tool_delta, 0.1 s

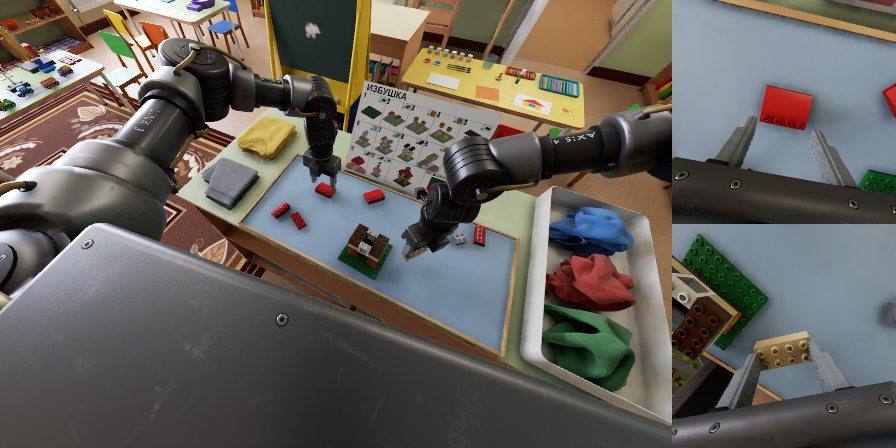R 211 551 239, 0 100 1, 91 0 41, 57. L -45 593 498, 0 100 0, 87 0 -49, 63. Base. Camera 665, 0 87 49, 100 0 0

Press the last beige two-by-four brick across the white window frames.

R518477463500499485461 L500500500 B500500500
